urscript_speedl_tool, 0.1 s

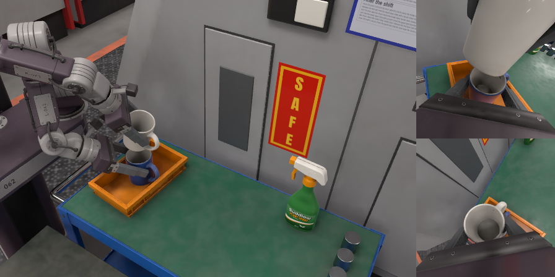R -185 688 847, 39 86 34, 22 27 -94, 77. L -200 814 843, 79 56 26, 31 0 -95, 78. Camera 1761, 0 65 76, 100 0 0

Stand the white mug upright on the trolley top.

speedl(in_tool([0.029, 0.067, -0.003, -0.03, 0.05, -0.08]), a=5) # right
rq_move(99) # right
speedl(in_tool([0.000, 0.000, 0.000, 0.00, 0.00, 0.00]), a=5) # left
rq_move(100) # left
